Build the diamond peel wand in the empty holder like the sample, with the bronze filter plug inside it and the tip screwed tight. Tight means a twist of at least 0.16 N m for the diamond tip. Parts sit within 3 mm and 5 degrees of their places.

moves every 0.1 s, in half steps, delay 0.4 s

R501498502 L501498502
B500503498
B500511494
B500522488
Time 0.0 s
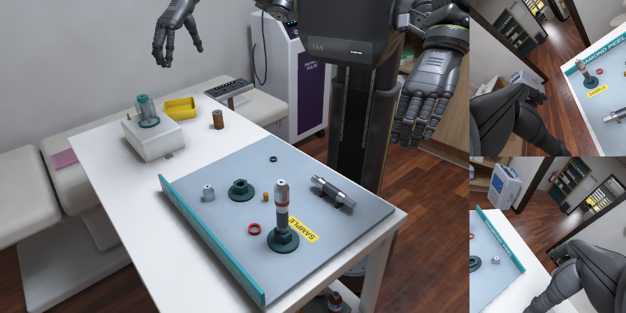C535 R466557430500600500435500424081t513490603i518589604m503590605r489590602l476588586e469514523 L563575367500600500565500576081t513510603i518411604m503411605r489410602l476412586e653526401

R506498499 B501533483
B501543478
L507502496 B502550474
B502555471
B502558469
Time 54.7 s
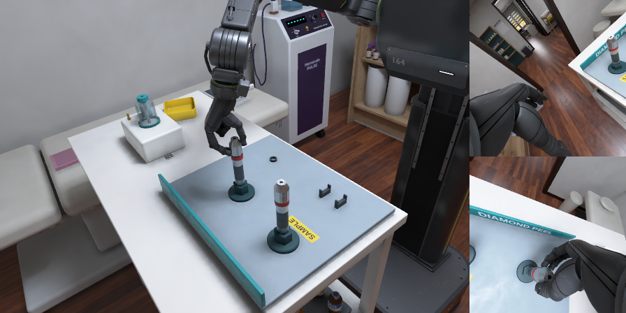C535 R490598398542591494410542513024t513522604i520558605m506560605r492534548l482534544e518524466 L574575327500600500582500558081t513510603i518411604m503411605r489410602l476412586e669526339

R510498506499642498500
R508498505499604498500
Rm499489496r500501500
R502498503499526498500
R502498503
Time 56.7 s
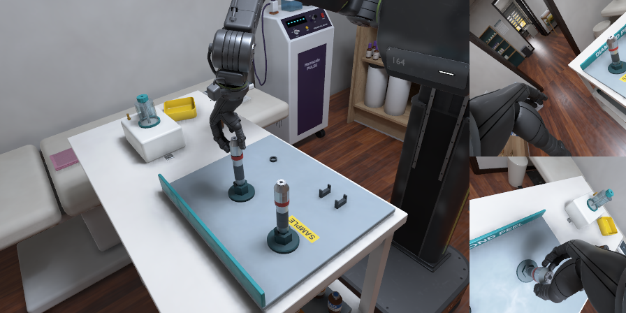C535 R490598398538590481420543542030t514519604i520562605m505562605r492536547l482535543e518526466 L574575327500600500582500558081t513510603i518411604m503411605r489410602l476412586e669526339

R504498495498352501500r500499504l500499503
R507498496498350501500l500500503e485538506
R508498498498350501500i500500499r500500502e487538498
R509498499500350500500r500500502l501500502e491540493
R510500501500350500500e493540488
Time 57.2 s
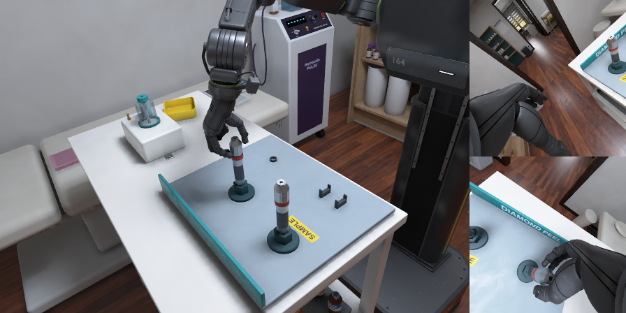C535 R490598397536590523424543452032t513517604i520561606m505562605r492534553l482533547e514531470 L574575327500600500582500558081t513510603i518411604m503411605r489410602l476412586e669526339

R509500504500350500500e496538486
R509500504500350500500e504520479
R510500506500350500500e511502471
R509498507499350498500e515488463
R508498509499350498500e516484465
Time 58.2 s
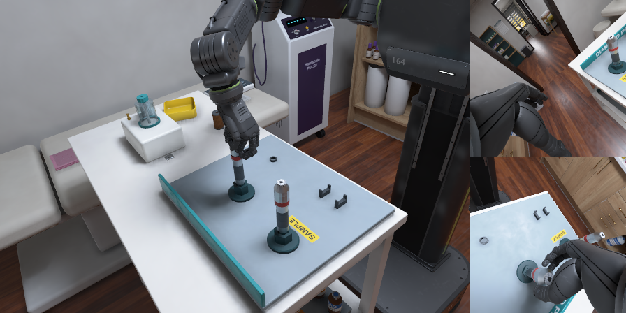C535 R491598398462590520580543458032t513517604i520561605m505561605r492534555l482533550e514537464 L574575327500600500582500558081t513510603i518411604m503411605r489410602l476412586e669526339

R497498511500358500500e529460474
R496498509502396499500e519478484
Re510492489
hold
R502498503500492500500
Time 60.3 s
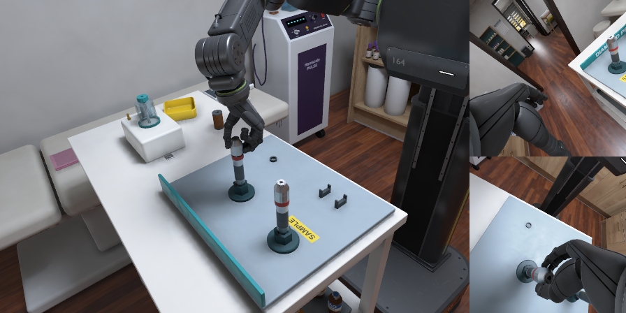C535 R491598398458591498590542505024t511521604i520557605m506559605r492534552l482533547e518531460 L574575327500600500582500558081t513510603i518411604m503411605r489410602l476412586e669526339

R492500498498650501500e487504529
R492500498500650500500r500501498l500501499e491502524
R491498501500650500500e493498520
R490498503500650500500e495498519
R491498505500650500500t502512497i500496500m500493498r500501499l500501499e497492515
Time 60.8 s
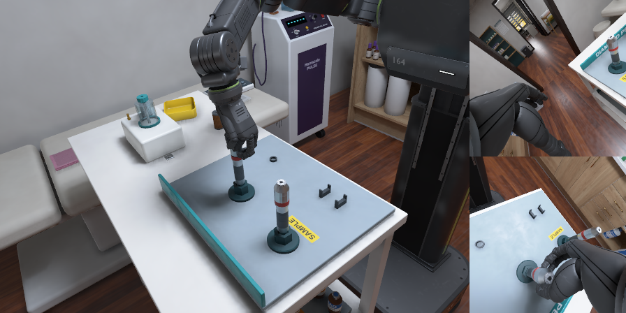C535 R491598397477591536550542424024t512521604i519557605m505559605r492534549l482533544e515532465 L574575327500600500582500558081t513510603i518411604m503411605r489410602l476412586e669526339

R492500507501650502500e501492509
R493500509501650502500i500496499
R496500509501650502500r499501499
R497498511500650500500
R498498513500650500500t502514496m500492497e519472477
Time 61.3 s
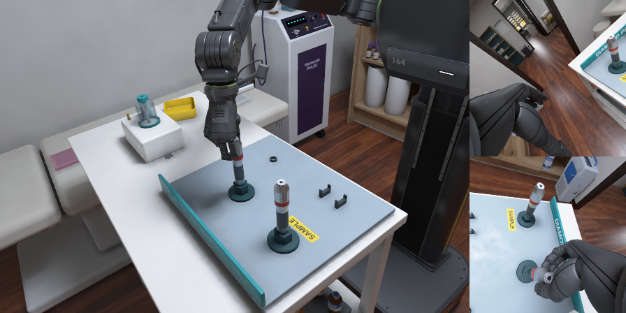C535 R490598397519590538460543419025t513521604i520558605m505559605r492535547l482535543e514531469 L574575327500600500582500558081t513510603i518411604m503411605r489410602l476412586e669526339

R501498513500650500500t502516496i499495499m500491497e522472471
R503498512500650500500e524476465
R504498511500650500500t503517495i499494499m500490497e521484464
R506498510500650500500t503518494i499493498m499489496e520490463
R508500509500650500500e509506469
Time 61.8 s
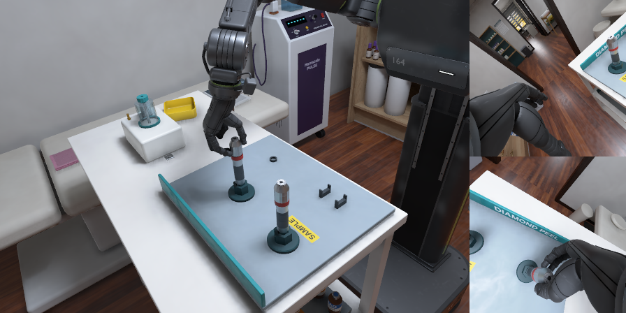C535 R490598398543590503410543494024t513521604i520557605m505559605r491536547l482535543e517526467 L574575327500600500582500558081t513510603i518411604m503411605r489410602l476412586e669526339

R510500508500650500500e505514474
R510498506500642500500e504516475
R508498505500604500500e502512480
Re502508487
R502498503499524498500
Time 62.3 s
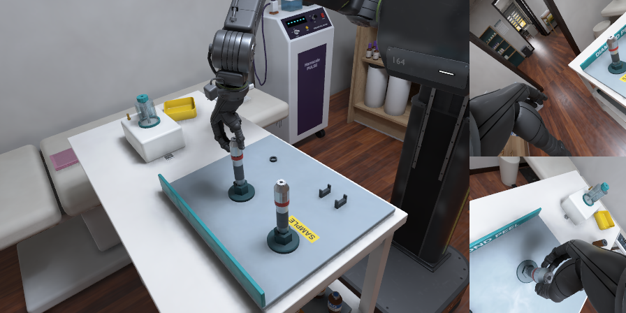C535 R490598398523591465449542575024t512521604i520557605m505559605r491536547l482535543e520523462 L574575327500600500582500558081t513510603i518411604m503411605r489410602l476412586e669526339

R502498503
hold
hold
R502498503497494499500t501509498i499496499m500494498
R499498503498482501500t499500500i500499500m500499500
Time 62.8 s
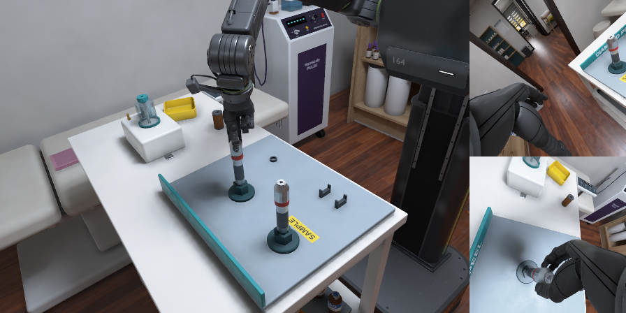C535 R490598398501591458497542591024t513522604i520557605m504559605r491536547l482535543e521524459 L574575327500600500582500558081t513510603i518411604m503411605r489410602l476412586e669526339

R497498502498444501500t500499500i500501500m500501500
R494498501500402500500t500499500i500502500m500502500e491502517
R493498500499372498500t500499500i500502500m500503500
R494498497500358500500e485508525
R494500497500354500500m500501500
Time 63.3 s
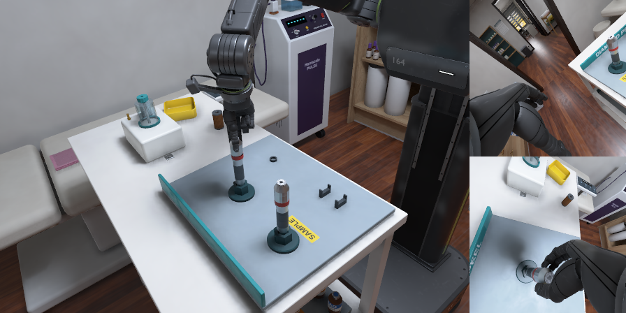C535 R490598398504591458492542590026t512520604i520558605m504559605r491536547l482535543e521524460 L574575327500600500582500558081t513510603i518411604m503411605r489410602l476412586e669526339

R495500496500350500500i500499500m500499500e483514526
R497500495500350500500t500498500i500499500m500499500r500500501l500500501
R500498496498350501500i500501500
R501498495498350501500t500499500i500501500e483526522
R502498496498350501500r500500503l500500501
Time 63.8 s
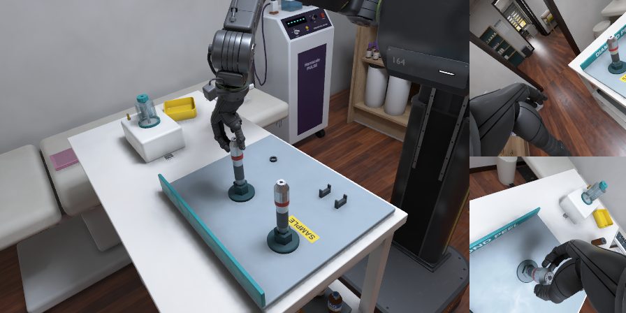C535 R490598398535591477425542550030t513519604i520560605m504562605r491536547l482535543e518526466 L574575327500600500582500558081t513510603i518411604m503411605r489410602l476412586e669526339

R504498495498350501500r500498505l501498503
R507498496500352500500i500501500m501501500r500499503l500499503e485540506
R508498498500352500500l501498503e487542498
R509498499500350500500r500500502l501499503e491538493
R510500501498350501500e493538488
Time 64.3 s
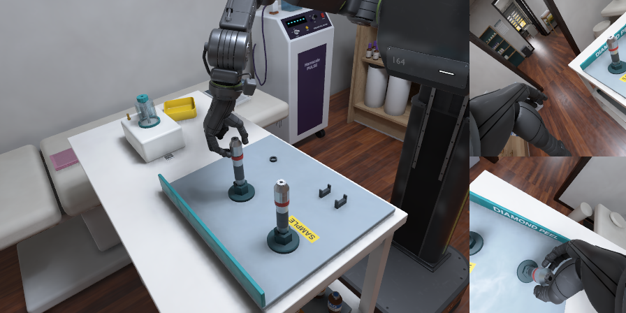C535 R490598398538591519419543460031t512517604i520560605m504561605r491536549l481535544e514531470 L574575327500600500582500558081t513510603i518411604m503411605r489410602l476412586e669526339

R510500501497350499500e497536483
R509500504499350498500r500500502l500500501e504522475
R509500507500350500500l500500501e509502469
R510498508500350500500e516486468
R508498509500350500500r500499501e516484465
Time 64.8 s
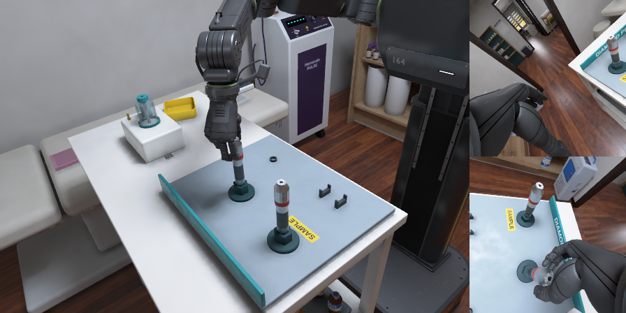C535 R490598397503590543494543410032t512517604i520561605m505562605r491535553l482532549e512539470 L574575327500600500582500558081t513510603i518411604m503411605r489410602l476412586e669526339

R506496510499350498500e517482467
R504498511499350498500e518480468
R502498511499350498500e525468467
R500498512500350500500e531456466
R499498510500350500500e534454466
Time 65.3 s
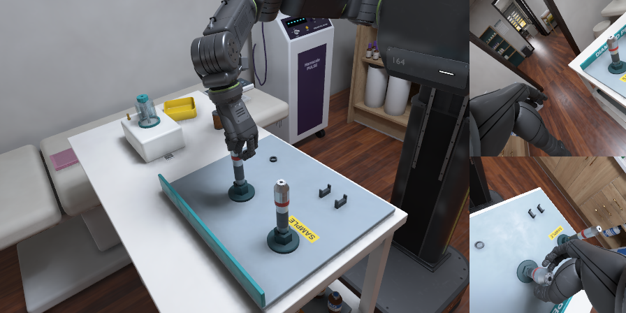C535 R491598398464590524575543450032t512517604i520561605m505562605r491534555l482532550e514537464 L574575327500600500582500558081t513510603i518411604m503411605r489410602l476412586e669526339

R497498511500358500500e529460474
R498498508500396500500e519476484
hold
hold
R500500504
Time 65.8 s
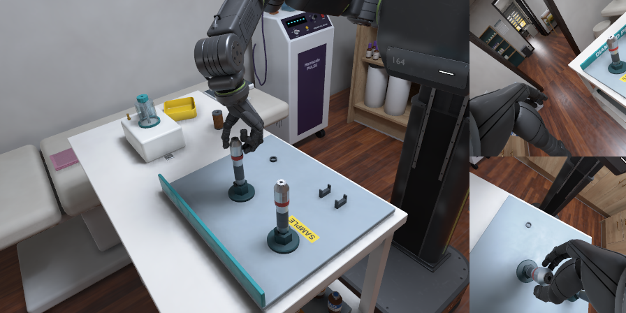C535 R491598398462590481581543540032t512517604i520561605m505562605r491534556l482532550e520529459 L574575327500600500582500558081t513510603i518411604m503411605r489410602l476412586e669526339

hold
hold
R502498503500504500500t500505500i500496500m500495500
R502500503500508500500
R501500502500510500500i500496500m500495500
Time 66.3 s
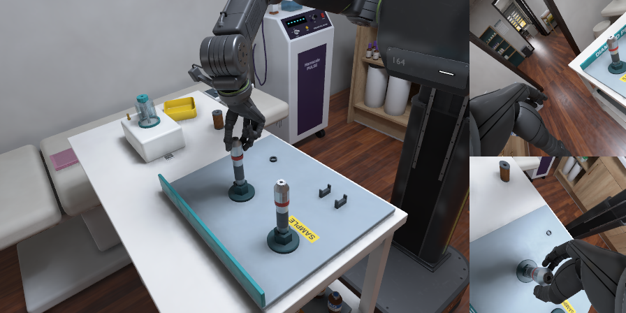C535 R491598398471591469562542566032t512517604i520561605m505562605r491534556l482532550e521527458 L574575327500600500582500558081t513510603i518411604m503411605r489410602l476412586e669526339

R501500502500518500500t500501500i500501500m500499500
R503500501500554500500t501509498i499498500m500497499r500500499e491518501
R503500498500596500500t502516496i499494499m499494498r500500497l500500498e485528506
R502500496500626500500t502517495i499493498m499492497l501500498
R501500495500642500500t502517495i499493498
R500500493498648501500t502517495m500490496r500500498l501501498e486518515
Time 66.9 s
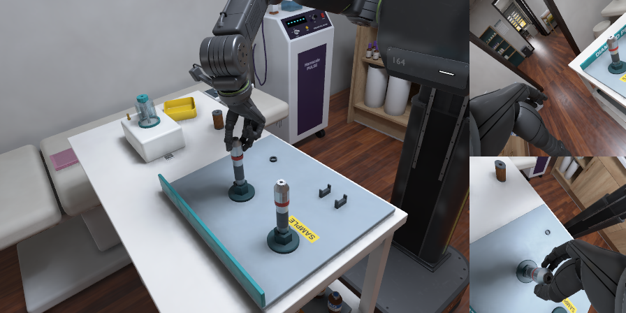C535 R491598398468591472567542560027t512519605i520559605m506559605r491534556l482532550e520528458 L574575327500600500582500558081t513510603i518411604m503411605r489410602l476412586e669526339

R500500493498650501500t503518495r500500498
R497500495498650501500r500500498l500500498e483514526
R495500496498648501500r500500498l500500498e484512528
R494498497498648501500
R492498498498650501500r500501498l500501498e487504526
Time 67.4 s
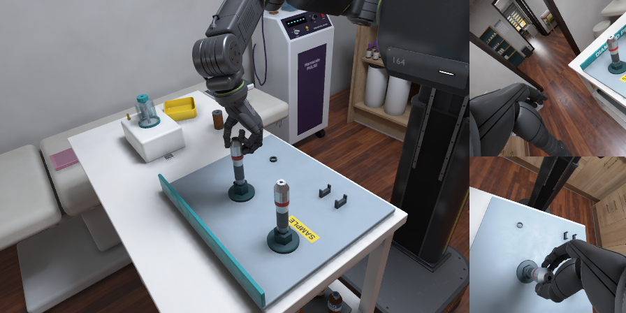C535 R491598398458590507589543486024t512521604i520558605m505559605r492534552l483533547e518531460 L574575327500600500582500558081t513510603i518411604m503411605r489410602l476412586e669526339

R492498498498650501500e489502525
R491500501498650501500e491502524
R492498502498650501500r500501498l500501499e495496519
R491498505500650500500e499492514
R492498507500650500500e499494510
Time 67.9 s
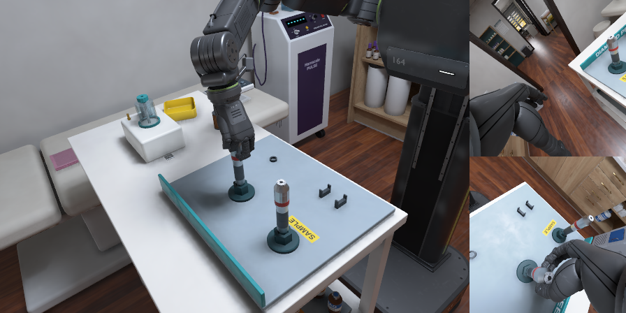C535 R490598398485590540533543416024t512521604i520558605m505559605r492534549l482534544e515532466 L574575327500600500582500558081t513510603i518411604m503411605r489410602l476412586e669526339

R493498509500650500500
R494498510500650500500
R497498511500650500500
R498498513500650500500e519472477
R500498512501650502500e522474471
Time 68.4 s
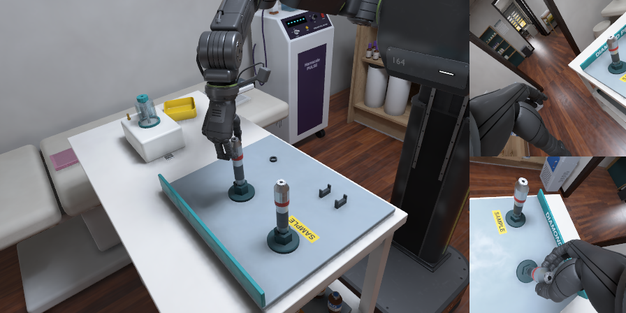C535 R490598398527590533444543429024t512521604i520558605m505559605r492535547l482535543e514531470 L574575327500600500582500558081t513510603i518411604m503411605r489410602l476412586e669526339

R503498512501650502500e524476465
R504498511500650500500e523482463
R506498510500650500500e522488462
R506498510500650500500e518496464
R508498509500650500500e516500465
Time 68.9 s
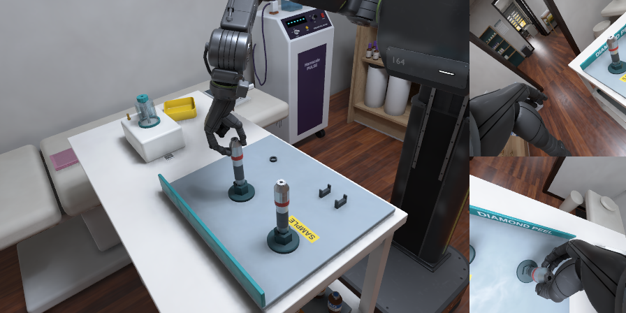C535 R490598398542591494410543513024t511521604i520558605m505559605r492535547l482535543e518525467 L574575327500600500582500558081t513510603i518411604m503411605r489410602l476412586e669526339

R510498508500642500500e514504469
R508498505500604500500
R505498504
hold
hold
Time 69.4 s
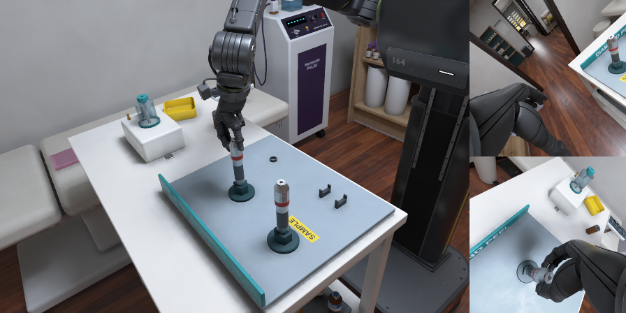C535 R490598398515591461466542584024t511522604i520558605m505559605r492535547l482535543e522523460 L574575327500600500582500558081t513510603i518411604m503411605r489410602l476412586e669526339

Rt505517495r500501500
hold
R500498504499498498500t502509498i500496499m500494498
R500498504499492498500t499500500i500499500m500500501r500499500
R499498503502466499500t499499500i500501500m500501500
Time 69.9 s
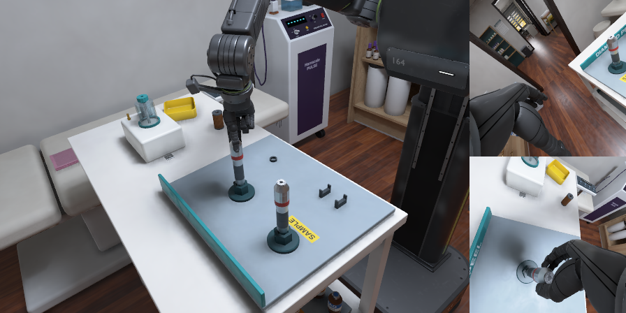C535 R490598398501591458497542591024t511522604i520558605m505559605r492535547l482535543e522523458 L574575327500600500582500558081t513510603i518411604m503411605r489410602l476412586e669526339

R497498502506428503500t499499500i500502500m500502500
R495498499512396505500t500499500m500503500e499502498
R496498498514376508500m500502500
R498498497513368511500t500498500m500501500r500500501l500500501e488504519
R498498497512366512500m500499500
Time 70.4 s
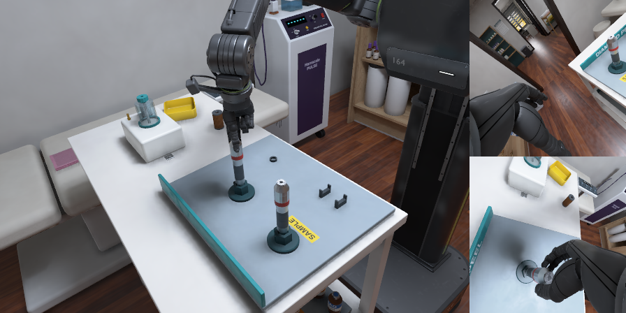C535 R490598398506591459488541590027t512520604i520559605m505560605r492535547l482535543e522523459 L574575327500600500582500558081t513510603i518411604m503411605r489410602l476412586e669526339

R498498497509364516500t501498500i500501500r500499503l500500502e485496534
R501498497507364517500l500500503e481502546
R502496496503364517500r500499506l501498504e468520563
R503496498500366516500l500499503
R504496500496366516500
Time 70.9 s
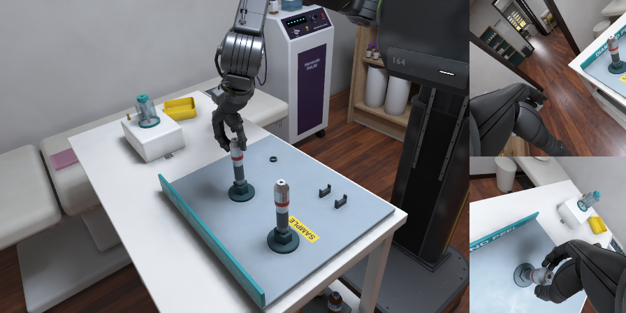C535 R490598398526595483420532551030t511518604i520560605m505562605r492535548l482535544e520523463 L574575327500600500582500558081t513510603i518411604m503411605r489410602l476412586e669526339

R504496500491364517500l500500501
R505498501489364516500r500500501l501499502
R505498504487364513500e473548572
R503498505483366510500
R501498506482366508500
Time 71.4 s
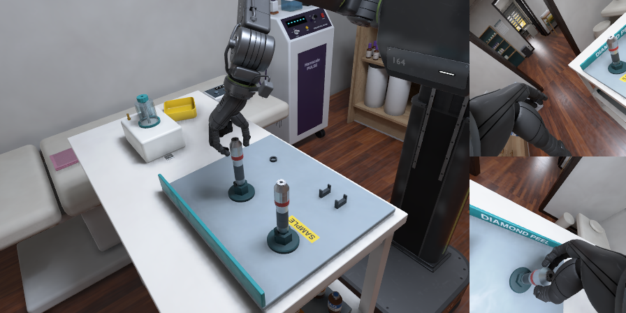C535 R490598398519598508409521464031t512517604i520561605m505561605r492533555l482534548e514527477 L574575327500600500582500558081t513510603i518411604m503411605r489410602l476412586e669526339

R499498505480366505500
R499498505479366501500
R500498504482386497500
R502498503486426496500
Re499518487
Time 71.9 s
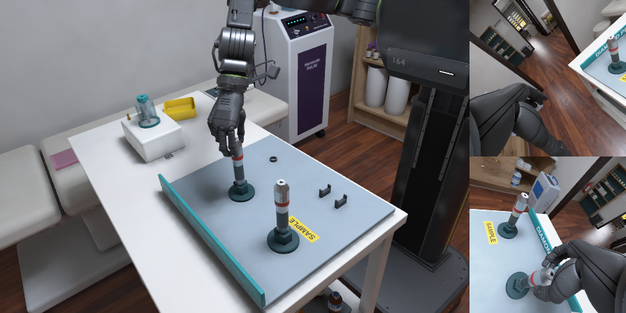C535 R491598398502600509477509403031t512517604i520561605m505561605r492533555l482533550e509540489 L574575327500600500582500558081t513510603i518411604m503411605r489410602l476412586e669526339

hold
hold
hold
hold
R500502500500504500500t500503500i500498500m500497500
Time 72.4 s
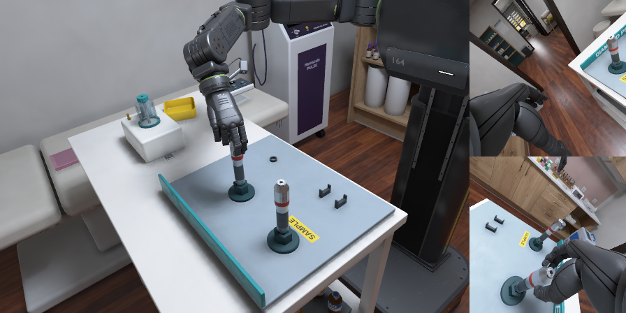C535 R490598398500600500535500406031t512517604i520561605m505561605r492533555l482533550e507549488 L574575327500600500582500558081t513510603i518411604m503411605r489410602l476412586e669526339

R500502500500508500500t500505500i500493500m500495500
R501500502500512500500i500496500m500495500
R502500503500518500500t500504500i500496500m500495500
R502500503500528500500t500501500i499500500m500499500
R501500502500538500500t501510497i499496499m500496498r500500499l500500499
R499498503498552501500t502519494i499491498m499492496r500500497l500500498
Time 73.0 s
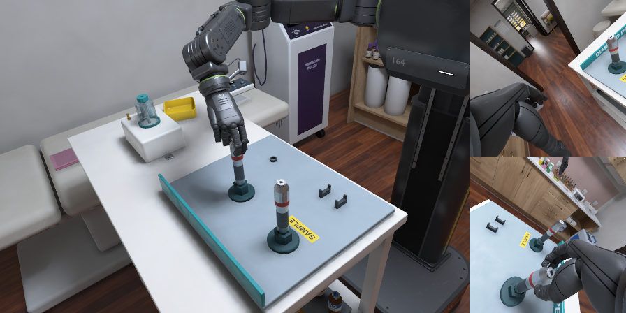C535 R490598398500600500534500406024t512520604i520557605m505558605r492533555l482533550e507549488 L574575327500600500582500558081t513510603i518411604m503411605r489410602l476412586e669526339

R499498503498562501500t503524491i499488496m499489495e506456518
R502498503498566501500l501500498
R504498502500564500500t504523492i498487496m500488496r500500498l501500498
R503498501500562500500m500489496r500500498
R503498501500562500500r500500498l500500498
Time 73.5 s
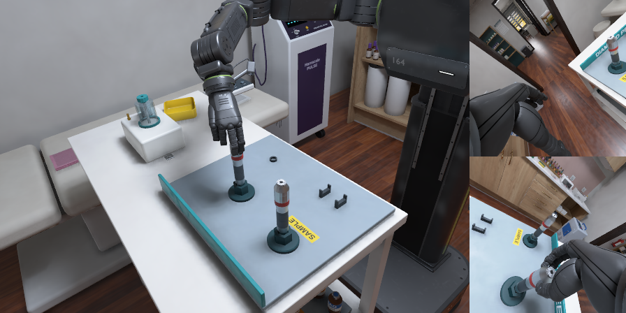C535 R490598398500600500509500400020t512523604i520556605m505555605r492533554l482533548e508545492 L574575327500600500582500558081t513510603i518411604m503411605r489410602l476412586e669526339

R503498501497562499500
R501498502497562499500r500500498l500500498
R501498502498562501500e510468473
R501498502500562500500t507523491r500501498l500501499
R501498502500562500500
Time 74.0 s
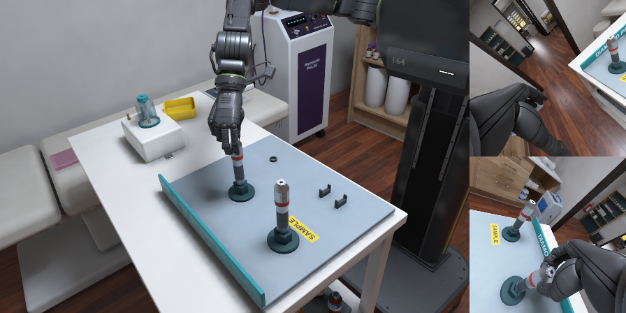C535 R490598398500600501466501406019t510523604i521555605m505555605r492533551l483533546e510535491 L574575327500600500582500558081t513510603i518411604m503411605r489410602l476412586e669526339

R503498501500562500500
R501498502500562500500
R501498502500562500500r499501499l500501499e512484453
R501498502500562500500
R501498502500562500500
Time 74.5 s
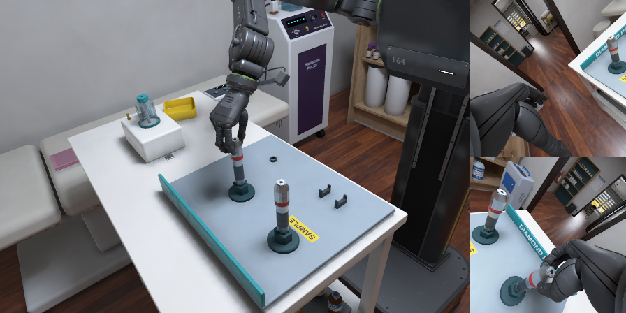C535 R490598398500600500430500429019t511523604i521555605m505555605r492534548l482534544e511530486 L574575327500600500582500558081t513510603i518411604m503411605r489410602l476412586e669526339

R501498502500562500500
R501498502500560500500t509524492r500501499l500501500
R501498502500550500500
R500500504500484500500t511524491e497502511
hold
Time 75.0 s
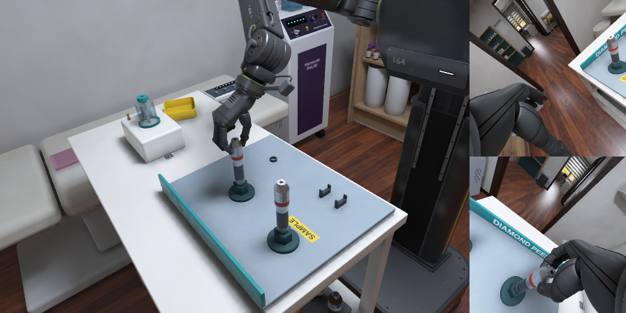C535 R490598398500600500407500464018t509523604i521554605m505555605r491535548l482535543e513528478 L574575327500600500582500558081t513510603i518411604m503411605r489410602l476412586e669526339

hold
hold
hold
R500498500500516500500
R502498499500528500500
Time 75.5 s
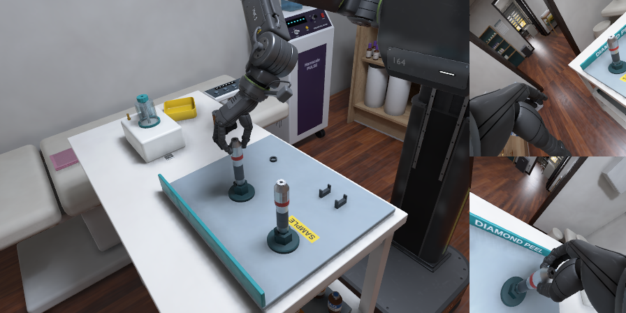C535 R490598398500600500404500472019t512523604i521554605m505555605r491536547l482535543e514527477 L574575327500600500582500558081t513510603i518411604m503411605r489410602l476412586e669526339

R502500499500528500500
hold
hold
hold
hold
